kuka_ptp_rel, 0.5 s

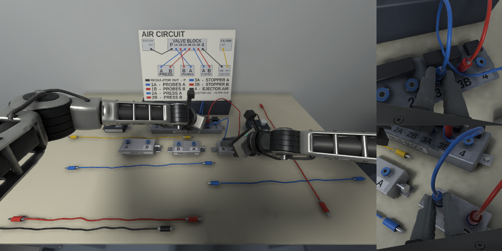R joints 78 61 -108 120 -147 30 50, 451 -143 57, 55 47 -69, 65 -76 1, 12. L joints 78 16 -103 85 -143 45 65, 565 -44 60, 62 -36 -70, -50 -87 0, 12. Torso joints 450. Base. Head 0 45. Camera 119 1 475, 71 0 -71, 0 -100 0

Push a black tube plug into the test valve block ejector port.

R: PTP_REL {A1 -0.49, A2 1.18, A3 1.30, A4 1.61, A5 -1.78, A6 0.23, A7 0.80}
R: GRIP(23.7)
L: PTP_REL {A1 0.19, A2 1.10, A3 0.79, A4 2.17, A5 -2.22, A6 0.79, A7 1.41}
L: GRIP(23.7)
SET_torso({t1 0.8})
